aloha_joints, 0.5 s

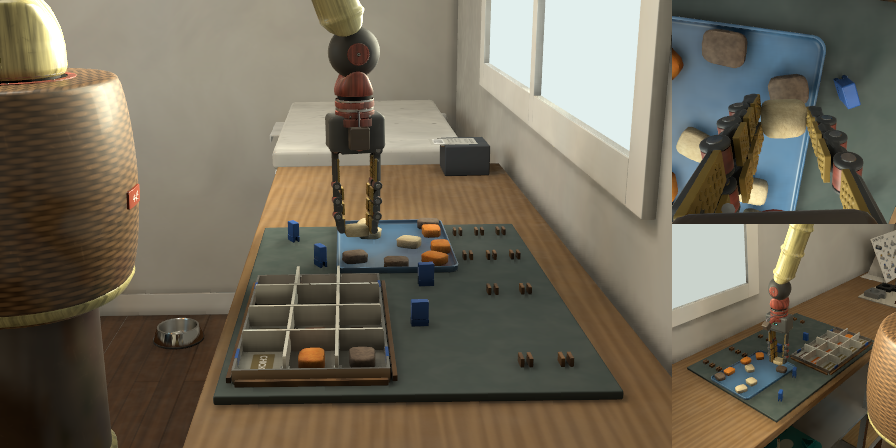R joints -13 31 44 85 1 19 90, 544 120 86, 0 0 -100, -98 -21 0, 38. Torso joints 423. Camera 583 -1283 487, -5 96 -28, 100 5 -2
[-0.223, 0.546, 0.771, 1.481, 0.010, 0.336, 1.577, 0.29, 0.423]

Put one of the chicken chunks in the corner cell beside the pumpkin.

[-0.005, 0.473, 0.814, 1.577, 0.014, 0.278, 0.960, 0.28, 0.423]
